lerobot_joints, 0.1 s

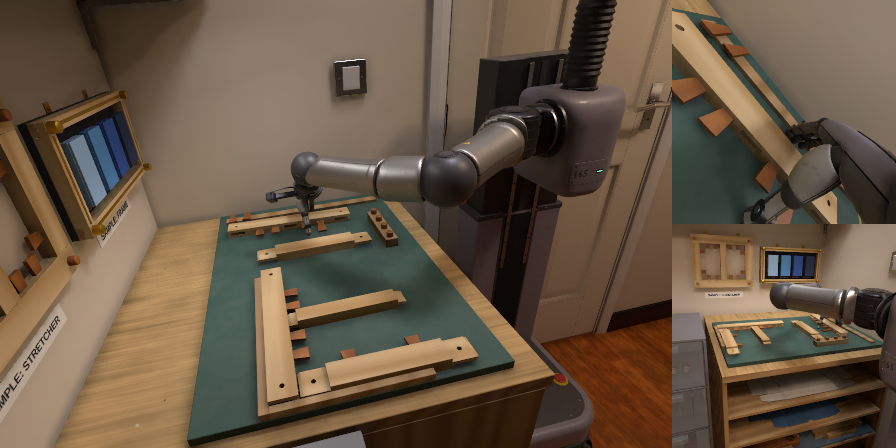R joints 89 47 -85 96 63 -56 48, -83 -593 28, -4 0 -100, -100 2 4, 81, tips 13 -13 101, 18 93 102, 3 93 103, -11 93 100. Torso joints 718. Base. Camera 748 -654 449, -87 14 -46, 20 98 -8
{"j1.pos": 89.2, "j2.pos": 47.4, "j3.pos": -84.7, "j4.pos": 95.9, "j5.pos": 62.8, "j6.pos": -55.7, "j7.pos": 47.8, "grip.pos": 100, "thumb_x.pos": 12.6, "thumb_y.pos": -13.5, "thumb_z.pos": 101.3, "index_x.pos": 18.0, "index_y.pos": 93.0, "index_z.pos": 102.2, "middle_x.pos": 3.0, "middle_y.pos": 92.9, "middle_z.pos": 103.3, "ring_x.pos": -10.7, "ring_y.pos": 93.5, "ring_z.pos": 100.2, "t1.pos": 717.6, "forward.pos": 0.0, "left.pos": 0.0, "turn_left.pos": 0.0}

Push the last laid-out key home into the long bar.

{"j1.pos": 89.0, "j2.pos": 45.9, "j3.pos": -85.0, "j4.pos": 97.6, "j5.pos": 62.8, "j6.pos": -56.1, "j7.pos": 48.4, "grip.pos": 100, "thumb_x.pos": 12.5, "thumb_y.pos": -13.7, "thumb_z.pos": 101.0, "index_x.pos": 17.9, "index_y.pos": 93.3, "index_z.pos": 102.1, "middle_x.pos": 3.0, "middle_y.pos": 93.1, "middle_z.pos": 103.2, "ring_x.pos": -10.6, "ring_y.pos": 93.1, "ring_z.pos": 100.6, "t1.pos": 713.9, "forward.pos": 0.0, "left.pos": 0.0, "turn_left.pos": 0.0}
